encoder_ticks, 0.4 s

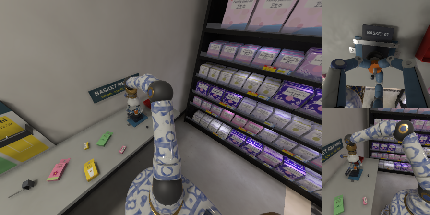R joints 44 39 36 81 -24 68 108, 553 -196 80, 0 -1 -100, -39 -92 1, 20, tips 0 -21 132, 15 5 132, -10 15 132. Torso joints 478. Base. Camera 0 91 651, 53 -53 -66, -71 -71 0
2554,2490,2459,2966,1773,2818,3273,20,0,-21,132,15,5,132,-10,15,132,478,0,0,2048

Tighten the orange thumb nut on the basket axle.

2551,2486,2450,2969,1783,2814,3305,5,0,-6,122,-11,4,113,0,-10,115,478,0,0,2048
